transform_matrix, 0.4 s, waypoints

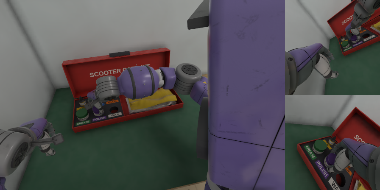R 636 93 52, 5 2 -100, 99 9 5, 38, tips 14 19 124, 24 72 125, 6 72 125, -10 44 55. L 509 285 142, 9 -2 -100, -98 17 -9, 43, tips 14 -17 124, 21 -76 125, 4 -76 125, -13 -77 122. Base. Camera 163 197 550, 58 -45 -68, -61 -79 0
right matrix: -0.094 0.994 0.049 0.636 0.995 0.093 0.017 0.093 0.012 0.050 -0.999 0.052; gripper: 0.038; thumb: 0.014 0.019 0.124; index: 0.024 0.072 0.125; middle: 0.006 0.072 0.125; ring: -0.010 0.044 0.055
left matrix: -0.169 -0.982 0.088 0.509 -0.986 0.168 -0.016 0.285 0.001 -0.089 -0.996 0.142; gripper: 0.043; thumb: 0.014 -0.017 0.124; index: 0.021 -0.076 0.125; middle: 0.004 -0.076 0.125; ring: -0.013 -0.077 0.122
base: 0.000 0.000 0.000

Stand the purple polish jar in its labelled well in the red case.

right matrix: -0.094 0.994 0.050 0.636 0.995 0.094 0.017 0.093 0.013 0.051 -0.999 0.051; gripper: 0.042; thumb: 0.014 0.016 0.124; index: 0.024 0.074 0.125; middle: 0.006 0.074 0.125
left thumb: 0.015 -0.017 0.124
